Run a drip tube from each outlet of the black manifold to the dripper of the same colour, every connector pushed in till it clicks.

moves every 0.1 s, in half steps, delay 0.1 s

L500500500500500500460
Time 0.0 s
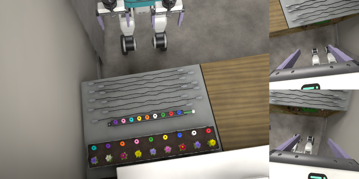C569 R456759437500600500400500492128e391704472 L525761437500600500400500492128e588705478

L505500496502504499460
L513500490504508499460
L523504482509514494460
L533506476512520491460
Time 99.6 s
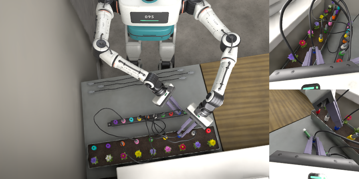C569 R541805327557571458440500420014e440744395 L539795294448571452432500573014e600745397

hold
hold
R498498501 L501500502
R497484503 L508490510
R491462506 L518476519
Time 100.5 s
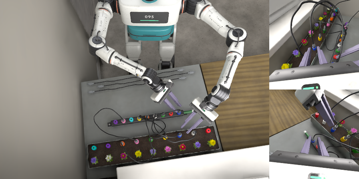C569 R538792329556571458440500420027e436737396 L546786300449570451432501573027e608740403

R455410516504494516500e487450516 L545434553508504488500
R448414514505494517500e488454518 L544436556509504486500
R439420516506492519500e492456518 L543436558510506481500
R434426518506492521500 L539438560511508478500
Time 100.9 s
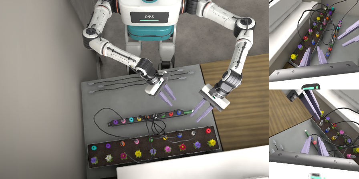C569 R528772332550578462444496418027e432726400 L556771312454577455434503575027e615732411

R425436517508490525500 L535442561512508476500e495452519
R416444516507490527500 L530448564513510473500
R412456518507490529500 L523458562516510470500
R408468517508488531500 L517468558516510470500
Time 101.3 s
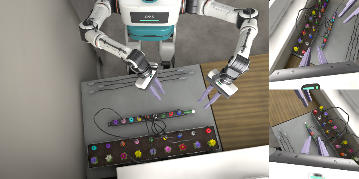C569 R512757336538587469451491413027e431718404 L564758326465587464439508579027e615723415

R407482516508488531500e501474513 L511478554516510470500
R405490516509488533500e497478514 L507486551515510468500
R403498517509488533500e494484511 L501496547515510468500
R403508515509488533500e488490509 L497502546516510470500
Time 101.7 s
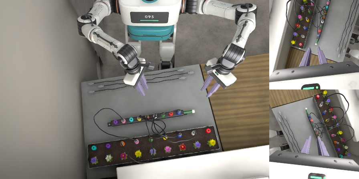C569 R492752340520595477462486409027e430713407 L567753338484596477448512584027e610715416

R405516516509488533500e484494509 L494510543516510470500
R408520517509488533500 L493516542515510468500
R408526517508488531500 L491524542515510468500
R408532517508488531500 L488528541516510470500
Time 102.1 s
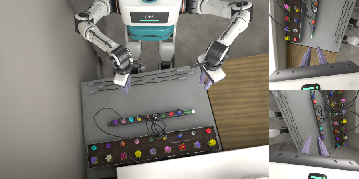C569 R471755344498599484475484405027e427711409 L565754347506599488457513589027e603710414

R410540517508488531500e469504508 L486534540516510470500
R414544517508488531500e469504508 L484540541516510470500e462488485
R415548519508490531500e466508507 L482548542514510471500e456480492
R415552519508490531500e466514507 L481552540514510471500e452484489
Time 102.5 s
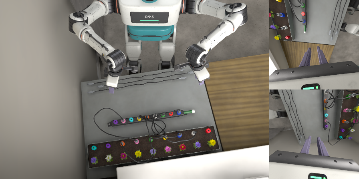C569 R452763347476596489487485402027e419712410 L563762356528596498467512594027e596708411

R419556519507488529500e466516507 L481560540515508473500e453498480
R424560520507488527500e466518507 L481566540515508473500e454510475
R426566521507490527500e470520506 L482572542514508475500e454518471
R429570522509490527500e475522501 L482574542512508476500e453522469
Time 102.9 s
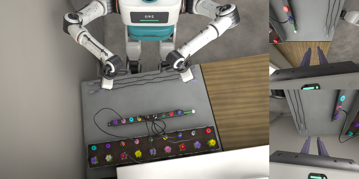C569 R434775351456589491499489401027e411716412 L559775365548587505476508597027e585707407

R435572521509490527500 L481578540511508478500e451528468
R441576524506490526500 L483582539510506481500e451534468
R448582525505490524500 L485584538509506484500e453538469
R455582527506492521500 L487582538507506486500e457542472
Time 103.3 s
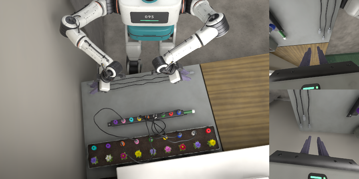C569 R419791356440579491508495400027e406721412 L555792374563577509482503598027e575713400

R468576523505494517500 L492574533506504489500e465540477
R480564521503496512500 L494562528e476534482
R491546516502496506500 L497542519502500499500e487520490
R496528510 L498526512
